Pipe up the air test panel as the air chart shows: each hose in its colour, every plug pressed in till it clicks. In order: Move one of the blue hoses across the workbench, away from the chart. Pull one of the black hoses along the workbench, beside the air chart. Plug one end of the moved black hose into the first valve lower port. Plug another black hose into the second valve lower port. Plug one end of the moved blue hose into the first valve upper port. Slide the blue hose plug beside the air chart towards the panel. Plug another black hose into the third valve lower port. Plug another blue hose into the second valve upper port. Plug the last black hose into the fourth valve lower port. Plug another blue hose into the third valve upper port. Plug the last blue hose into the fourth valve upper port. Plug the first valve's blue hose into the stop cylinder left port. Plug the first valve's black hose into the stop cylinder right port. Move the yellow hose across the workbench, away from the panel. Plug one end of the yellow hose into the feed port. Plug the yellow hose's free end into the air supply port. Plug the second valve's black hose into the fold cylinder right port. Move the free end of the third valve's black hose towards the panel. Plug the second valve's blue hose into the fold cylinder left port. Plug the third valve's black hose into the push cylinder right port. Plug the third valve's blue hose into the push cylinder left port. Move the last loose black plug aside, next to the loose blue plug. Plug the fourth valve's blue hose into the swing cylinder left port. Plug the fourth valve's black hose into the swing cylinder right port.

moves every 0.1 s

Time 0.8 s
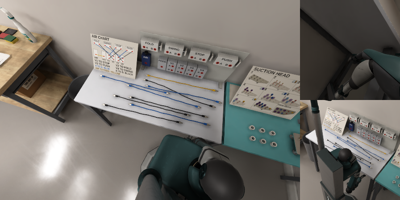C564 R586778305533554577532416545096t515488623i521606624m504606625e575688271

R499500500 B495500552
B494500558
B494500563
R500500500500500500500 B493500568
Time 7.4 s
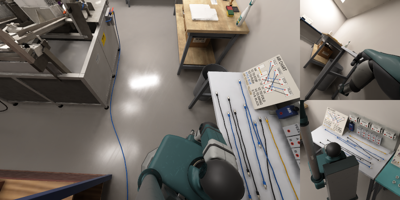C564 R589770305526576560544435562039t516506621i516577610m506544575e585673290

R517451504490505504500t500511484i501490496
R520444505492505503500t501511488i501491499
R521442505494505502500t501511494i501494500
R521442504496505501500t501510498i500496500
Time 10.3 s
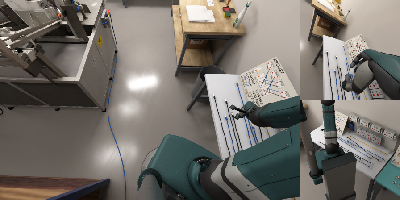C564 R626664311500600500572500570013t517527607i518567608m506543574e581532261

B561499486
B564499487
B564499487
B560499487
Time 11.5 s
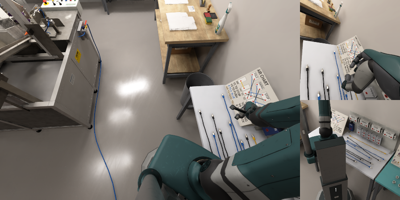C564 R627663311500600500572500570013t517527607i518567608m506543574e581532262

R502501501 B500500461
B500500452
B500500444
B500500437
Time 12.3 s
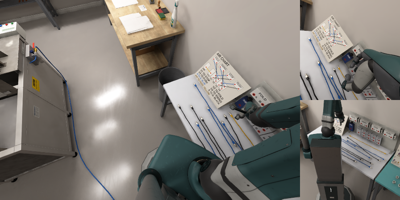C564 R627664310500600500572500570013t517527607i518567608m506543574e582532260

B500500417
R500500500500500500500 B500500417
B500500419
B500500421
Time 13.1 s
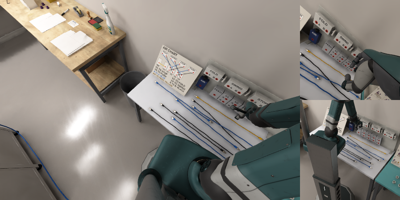C564 R627664310500600500572500569013t517527607i518567608m506543574e581532261

B500500452
B500500461
B500500471
R499500500 B500500481
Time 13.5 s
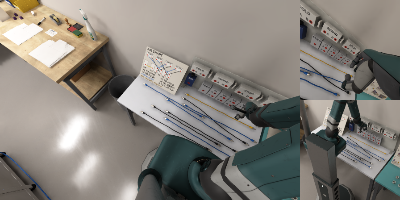C564 R627664311500600500572500569013t517527607i518567608m506543574e581532261

B500500491
R499499501
hold
R500500500
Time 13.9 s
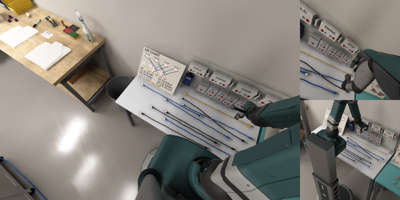C564 R626664311500600500572500569013t517527607i518567608m506543574e581532261

hold
hold
hold
R495506503501500500500
R489513507502499501500
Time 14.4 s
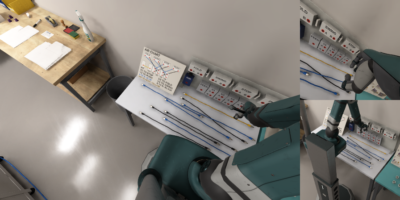C564 R626664311500600501572500570013t517527607i518567608m506543574e581532262

R481522512502498502500
R474530517503497503500
R466538520505497504500
R462541521506497504500
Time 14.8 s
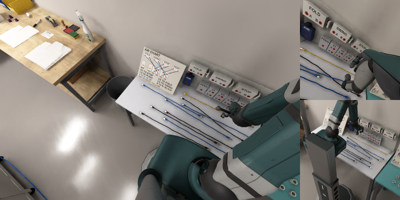C564 R613679319495600506569499572013t517527607i518567608m506543574e587539275

R460541520505496504500
R459541518505496504500t500505499i500495500
R458541518505496505500
R457543519505496505500i500495500
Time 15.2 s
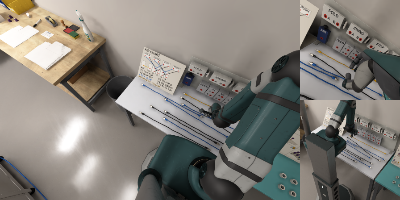C564 R597696326488599512565498576007t517531606i518563608m506543574e589555295

R457544520505495506500i501496500
R457543520505495506500i500497500
R460540519504495506500t500502500
R463538518503495505500t501499500
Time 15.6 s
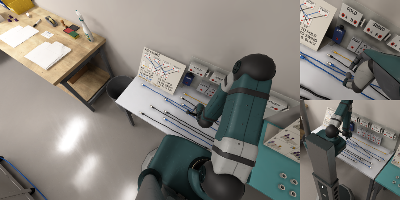C564 R580714334479597516559499581004t517533606i518560608m506543574e582575312

R464537518503495505500t501502499i501496498m500500499
R465536517503495504500t501500500i500499499m500500501
R468533516502495504500t500502499i500498499m500500499
R472528514501496503500t500501501i500502501m500500501
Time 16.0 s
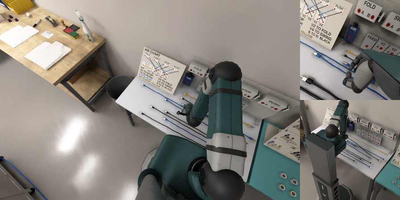C564 R566728341473595517553500585002t518534605i518558607m506543574e572591320

R479521510501497502500
R486514506501498501500
R493507503501499501500
hold
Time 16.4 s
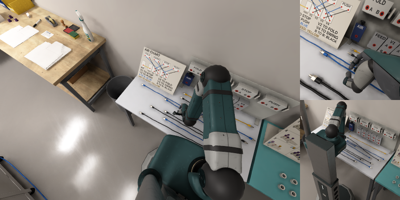C564 R561734343471594517551500586002t518535606i519560608m506543574e567598322

hold
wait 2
R500504500
R500509500
R500516500
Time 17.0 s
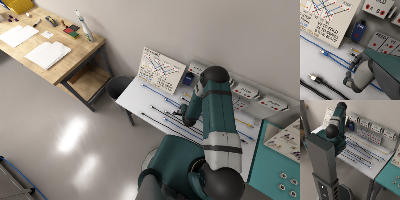C564 R561735344470594518551500586002t518535606i519560608m506543575e566600323

R500521500
R500519500
R500513500
R501506500
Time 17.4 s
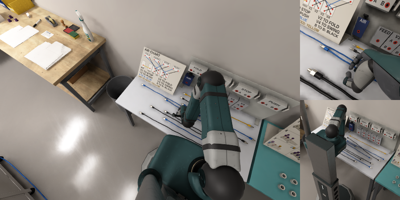C564 R561743344470594518551500586002t518535606i519560608m506543575e566608323

hold
hold
hold
R500501500
R500504500
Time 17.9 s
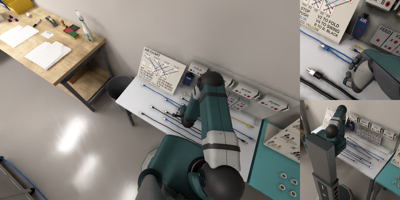C564 R561744344470594518551500586002t518535606i519560608m506543575e566608323

R500506500
R500506500
R500505500
R500505500
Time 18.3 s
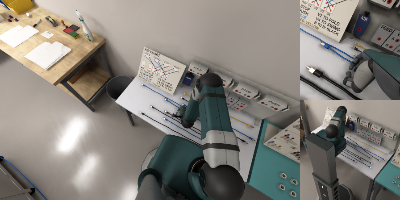C564 R561746344470594518551500586002t518535606i519560608m506543575e566611323

R500506500
R500506500
R500506500
R501506500
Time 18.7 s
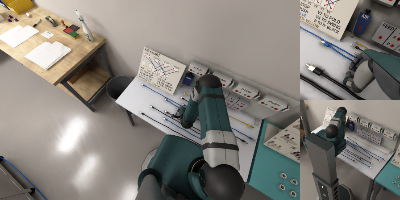C564 R561749344470594518551500586002t518535606i519560607m506543575e566613323

R501506499
R500500500
Rt498499501i499500501
hold
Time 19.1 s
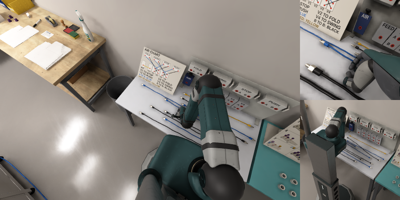C564 R561749344470594518551500586002t518535606i518560608m506543575e566614323

hold
hold
hold
R501500499
R501495499t500499501
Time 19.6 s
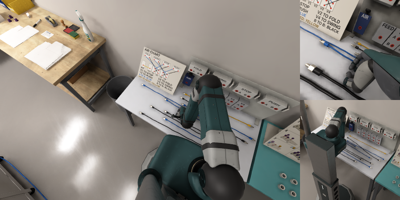C564 R561748344471594518551500586002t517534606i518560608m506543575e567613323

R501489500t500493501i499507500
R505483502t500492501
R511480504499501499500t500494501
R523482507498503498500t500498499
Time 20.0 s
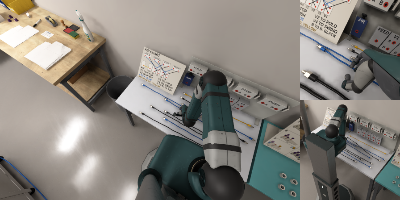C564 R565741345472594517552500585013t517527608i517566608m506543575e568607323

R534487510498504497500t500500499
R539492512498504496500
R537495512498504496500
R529497509498503497500
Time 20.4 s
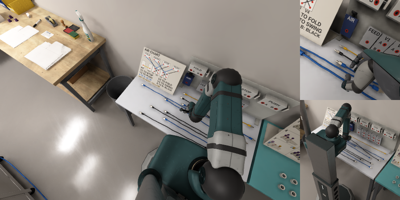C564 R579738350477596516557500582013t517527606i517566608m506543575e578601321

R520497506
R511498502499501499500
hold
hold
hold
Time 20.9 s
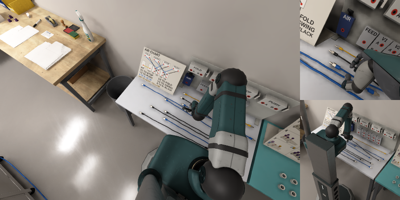C564 R583738351479597515558500581013t517527606i517566608m506543575e581600320

R496503506501500501500t500499500i500501500
R492506513
R488510519501499502500
R487512521502499503500
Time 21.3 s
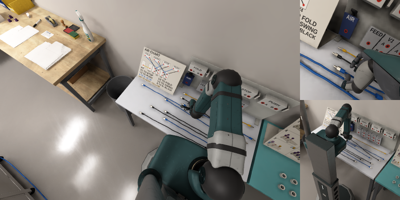C564 R580740355477596516558500582014t517527606i517567608m506543575e579602321

R490514515
R495514508t500505500i500495500
R498512503
R499510501i500495500
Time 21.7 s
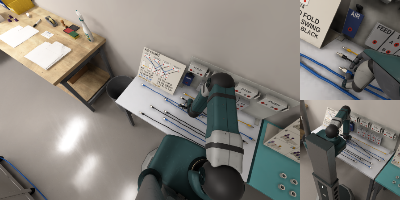C564 R577746360475595517557500582008t517531606i518563608m506543574e576608322

R501506502i500497500
R503501504501501500500t500501500
R504500504t500498500i500498499
R503501503t500500499i500497498m500500499
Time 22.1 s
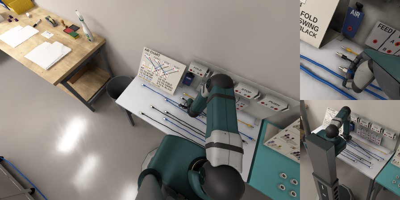C564 R578747361475595518558500582006t517531606i518561608m506543574e576610322

R502502502t500500499i500498499
R501503501t500499500i500502500
R500505500i499504501m500500501
R500506500
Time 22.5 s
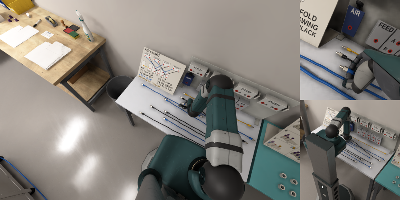C564 R579748362475595518558500582007t517531605i518563608m506543574e577612322

hold
Rt501504501i501495500
Rt500504501
hold
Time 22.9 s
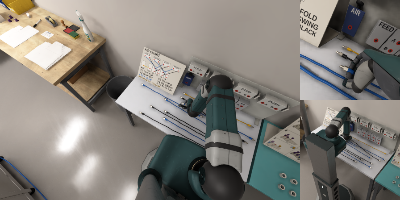C564 R578749362475595518558500582005t517532606i518560608m506543575e577612322

Rt500501500i500498499
Rt501507497i501492496m500500497
Rt502513495i502488493
Rt502515493i503486492m500500497
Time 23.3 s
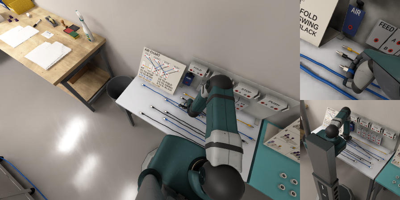C564 R578749362475595518558500582002t518533605i519558607m506543572e577612322

Rm500500497
R501502501m500500497
Rm500500497
Rm500500497
hold
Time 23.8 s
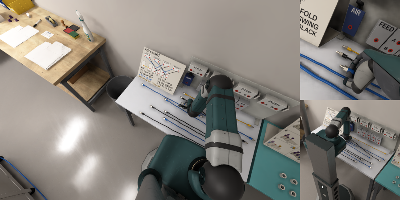C564 R578749362475595518558500582001t518534605i519557607m507543567e577612322

Rt502514493m500500497
hold
R501500501
R501498501t501514493m500501498
R499494501500500500500
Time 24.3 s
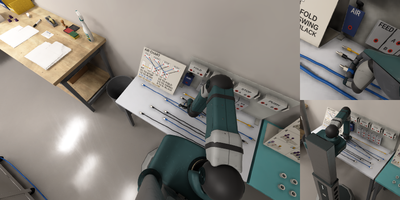C564 R578748362475595518558500582001t518534606i519557607m507544564e577611322

R496489501500499500500
R489480501500498500500t501511495i502490495m500501499
R480473502501496500500t501506498i501494498m500501499
R467472502501494501500
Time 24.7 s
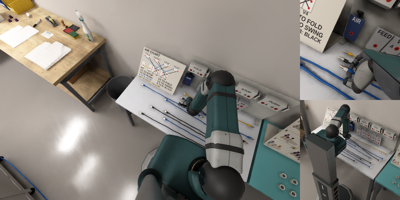C564 R574740362474595518555500583003t517534606i519558607m507545563e573604322

R456475503501492501500t501508496i501493497
R447481504501490502500t501507496i501494497
R442488504501489502500t501509495i502492496
R439494503500489502500t501510495i502491496
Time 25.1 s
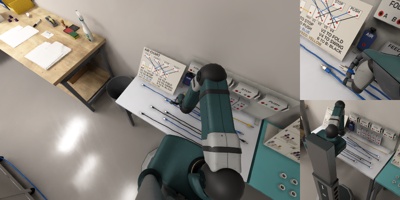C564 R554732363470594515543499590003t517534606i519558607m507545562e560596323

R438497504500488502500t501512494i502490495
R437499504501488502500t502513493i502488494
R437500504501489503500t502515492i501487493
R437500503501490503500i499487492
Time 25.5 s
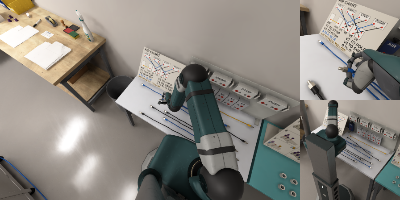C564 R528732365465593510528500596001t516534606i526555607m507545562e543596321

R437500503501490503500t504515492
R437500503500490502500
R437500503500490502500
R438500503500491503500
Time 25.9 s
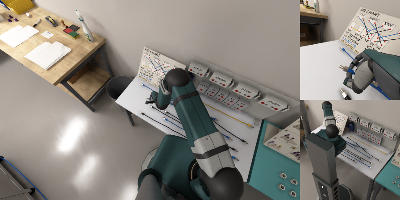C564 R502732367461592505513500599002t517534606i519557607m507545562e528599318

R438500503501491503500
R438502503501491502500
R440505503500492502500
R442510503500493502500
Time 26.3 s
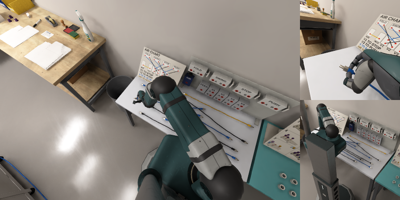C564 R476733368458591500501500600002t517534606i519557607m507545562e516604313

R445515503500493502500
R455519502500494501500
R467521501500496501500
R482523501
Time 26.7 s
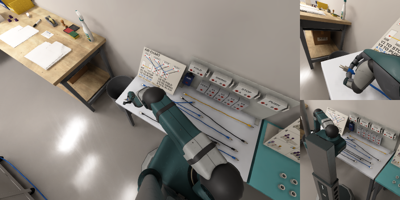C564 R457740369457590496492501600002t517534606i519557607m507545562e509617308

R493523500
R500518500501500500500
R501512500t503513493i502489494
Rt503509495i501493496
